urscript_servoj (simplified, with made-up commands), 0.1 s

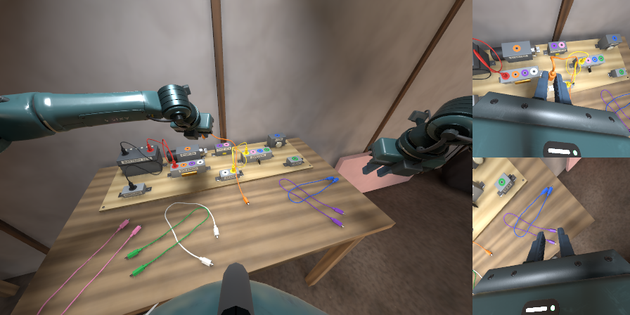R joints 83 82 -71 121 -105 85 -126, 436 -384 214, 41 -11 -91, -26 -97 0, 26. L joints 105 35 -101 99 -116 64 -114, 601 116 239, 67 -9 -74, -12 -99 1, 13. Torso joints 392. Base. Head 0 38. Camera 116 0 513, 79 0 -62, 0 -100 0
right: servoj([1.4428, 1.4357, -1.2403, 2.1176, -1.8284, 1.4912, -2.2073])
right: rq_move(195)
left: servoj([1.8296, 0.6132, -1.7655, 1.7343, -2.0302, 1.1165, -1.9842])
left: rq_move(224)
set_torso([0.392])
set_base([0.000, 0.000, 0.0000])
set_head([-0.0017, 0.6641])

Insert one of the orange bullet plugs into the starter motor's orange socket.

right: servoj([1.4423, 1.4362, -1.2407, 2.1174, -1.8284, 1.4903, -2.2078])
left: servoj([1.8002, 0.6065, -1.8044, 1.5799, -2.0290, 1.0168, -2.0686])
left: rq_move(255)
